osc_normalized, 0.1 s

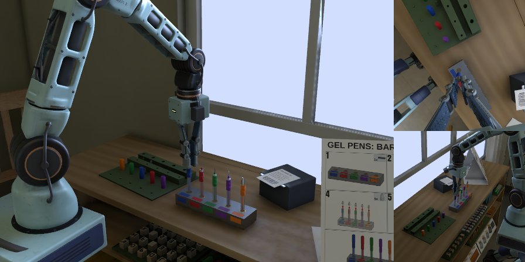R 437 -99 138, 0 0 -100, 94 -35 0, 10. Camera -508 -759 644, 78 52 -34, 56 -83 -1

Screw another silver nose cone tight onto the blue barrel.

[-0.007, 0.008, 0.000, 0.000, 0.000, -0.352, 1.00]
